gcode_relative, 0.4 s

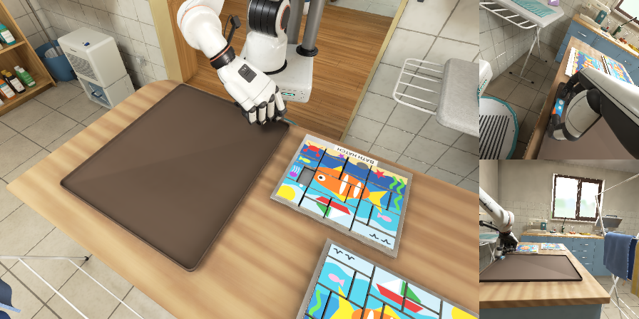R 404 30 16, -16 7 -98, 39 92 0, 31, tips 22 30 158, 23 103 159, 9 62 105, -14 57 94, -31 55 84. Base. Camera 981 93 526, -61 -13 -78, -20 98 0

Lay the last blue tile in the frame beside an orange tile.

G91 G1 X-0.8 Y0.3 Z-5.8
